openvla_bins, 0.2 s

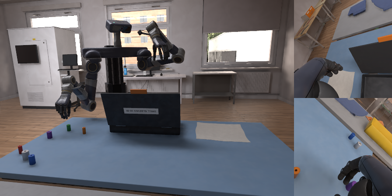R -498 111 1228, 4 98 21, -6 21 -98, 28, tips 15 27 124, 24 70 125, 6 68 124, -10 40 66, -21 39 59. L 73 -247 1254, 3 98 21, -41 -18 89, 96, tips 15 12 123, 21 -106 124, 4 -106 125, -13 -107 122, -28 -104 102. Base. Camera 470, -3 -98 -21

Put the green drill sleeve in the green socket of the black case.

119 129 148 128 148 133 80 127 121 130 128 130 129 128 131 130 128 128 130 128 128 130 128 128 128 128 128 128 255 128 128 128 128 128 128 128 128 128 128 128 128 128 128 128 128 128 128
